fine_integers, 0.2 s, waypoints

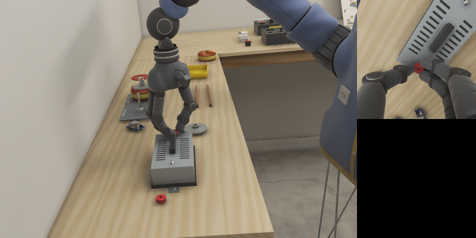R 655 -1 74, -1 1 -100, 94 35 0, 10, tips 0 -16 177, 15 16 178, -15 17 179. Camera 755 906 494, -11 -91 -40, -98 16 -9
65504,-105,7438,-17869,-25747,-27,963,0,-1578,17658,1517,1616,17781,-1517,1654,17850

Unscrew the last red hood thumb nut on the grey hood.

65619,-224,7416,-13145,-28501,-111,0,0,-802,17421,1517,1016,17581,-1517,1018,17643
